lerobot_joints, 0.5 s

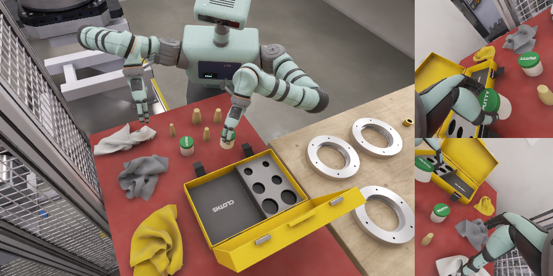R joints 125 96 -75 119 -109 92 -165, 487 -251 182, 0 0 -100, 98 22 0, 81, tips 13 -10 103, 18 89 104, 3 90 105. L joints 102 48 -48 111 110 -120 103, 522 38 119, 0 0 -100, -95 30 0, 45, tips 13 -12 104, 18 -70 105, 3 -69 105. Torso joints 134. Base. Camera 1039 -32 792, -59 0 -81, -5 100 3
{"right_j1.pos": 125.4, "right_j2.pos": 96.5, "right_j3.pos": -74.6, "right_j4.pos": 119.3, "right_j5.pos": -108.5, "right_j6.pos": 91.7, "right_j7.pos": -165.3, "right_grip.pos": 100, "right_thumb_x.pos": 12.6, "right_thumb_y.pos": -10.4, "right_thumb_z.pos": 103.3, "right_index_x.pos": 17.8, "right_index_y.pos": 89.0, "right_index_z.pos": 104.3, "right_middle_x.pos": 3.4, "right_middle_y.pos": 89.6, "right_middle_z.pos": 105.3, "left_j1.pos": 101.7, "left_j2.pos": 48.2, "left_j3.pos": -47.9, "left_j4.pos": 111.4, "left_j5.pos": 109.7, "left_j6.pos": -119.6, "left_j7.pos": 103.2, "left_grip.pos": 56, "left_thumb_x.pos": 12.9, "left_thumb_y.pos": -12.3, "left_thumb_z.pos": 104.3, "left_index_x.pos": 17.9, "left_index_y.pos": -70.2, "left_index_z.pos": 105.4, "left_middle_x.pos": 3.1, "left_middle_y.pos": -69.2, "left_middle_z.pos": 105.0, "t1.pos": 134.1, "forward.pos": 0.0, "left.pos": 0.0, "turn_left.pos": 0.0}

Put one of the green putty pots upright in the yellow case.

{"right_j1.pos": 125.4, "right_j2.pos": 96.6, "right_j3.pos": -74.5, "right_j4.pos": 119.3, "right_j5.pos": -108.5, "right_j6.pos": 91.8, "right_j7.pos": -165.3, "right_grip.pos": 100, "right_thumb_x.pos": 12.6, "right_thumb_y.pos": -10.3, "right_thumb_z.pos": 103.3, "right_index_x.pos": 17.8, "right_index_y.pos": 89.0, "right_index_z.pos": 104.3, "right_middle_x.pos": 3.4, "right_middle_y.pos": 89.6, "right_middle_z.pos": 105.3, "left_j1.pos": 95.5, "left_j2.pos": 52.1, "left_j3.pos": -38.3, "left_j4.pos": 102.6, "left_j5.pos": 108.9, "left_j6.pos": -117.8, "left_j7.pos": 83.3, "left_grip.pos": 37, "left_thumb_x.pos": 13.8, "left_thumb_y.pos": -28.5, "left_thumb_z.pos": 101.4, "left_index_x.pos": 17.5, "left_index_y.pos": -58.1, "left_index_z.pos": 104.3, "left_middle_x.pos": 3.2, "left_middle_y.pos": -63.4, "left_middle_z.pos": 104.0, "t1.pos": 133.7, "forward.pos": -0.1, "left.pos": 0.0, "turn_left.pos": 0.0}
